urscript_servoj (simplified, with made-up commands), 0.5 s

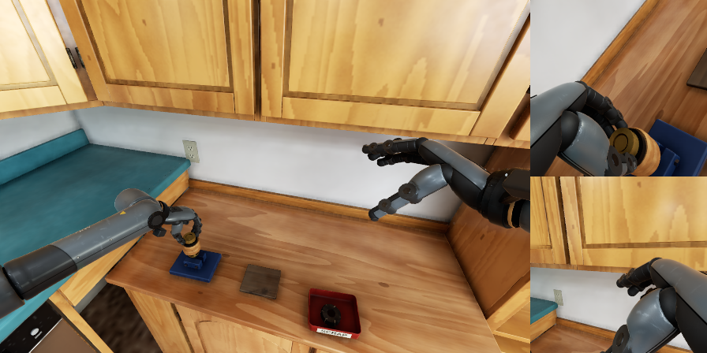R joints 31 58 -2 128 -108 56 -124, 478 -45 514, 19 75 -64, 92 9 38, 96, tips 17 -13 122, 29 106 123, 6 107 125, -18 107 121. L joints 0 71 -11 105 70 -48 -4, 540 421 153, 1 0 -100, -93 36 0, 30, tips 18 -24 124, 26 -69 125, 6 -71 125, -14 -42 56. Torso joints 690. Base. Camera 134 29 723, 79 26 -55, 31 -95 0
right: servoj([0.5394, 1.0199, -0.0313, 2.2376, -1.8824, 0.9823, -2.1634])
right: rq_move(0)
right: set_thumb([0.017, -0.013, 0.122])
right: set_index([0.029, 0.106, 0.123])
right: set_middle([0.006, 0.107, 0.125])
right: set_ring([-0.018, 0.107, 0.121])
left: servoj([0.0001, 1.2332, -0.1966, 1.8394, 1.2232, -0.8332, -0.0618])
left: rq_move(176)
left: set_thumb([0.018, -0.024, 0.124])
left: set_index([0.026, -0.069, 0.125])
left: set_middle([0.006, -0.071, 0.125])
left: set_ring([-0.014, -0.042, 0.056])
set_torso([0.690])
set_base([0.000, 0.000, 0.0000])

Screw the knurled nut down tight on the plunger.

right: servoj([0.5370, 1.0201, -0.0296, 2.2358, -1.8795, 0.9811, -2.1671])
left: servoj([0.0580, 1.2330, -0.2008, 1.7707, 1.4268, -0.8917, -0.3578])
left: rq_move(215)
left: set_thumb([0.021, -0.058, 0.111])
left: set_index([0.024, -0.051, 0.120])
left: set_middle([0.006, -0.052, 0.117])
left: set_ring([-0.013, -0.042, 0.057])
set_base([0.000, 0.000, 0.0001])
